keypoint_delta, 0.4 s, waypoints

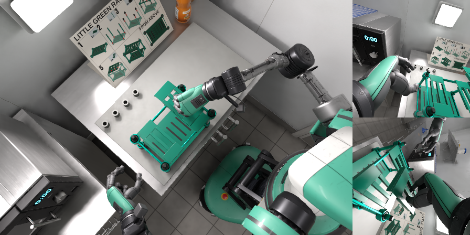R 10 784 262, -46 79 40, -66 0 -75, 1, tips 15 35 124, 16 57 126, 6 45 63, -10 43 56, -22 42 51. L -147 779 24, 21 67 71, 96 0 -28, 42, tips 15 -18 124, 24 -75 125, 7 -76 125, -10 -40 66, -21 -39 60. Base. Camera 1069, 0 97 26, 100 0 0

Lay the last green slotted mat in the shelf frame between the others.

R485553439496501496502500503t502511496i502488496m500500500r500500500l500500500 L500500500504500499496500501t500500500i500500500m500500500r500500500l500500500 B500500500
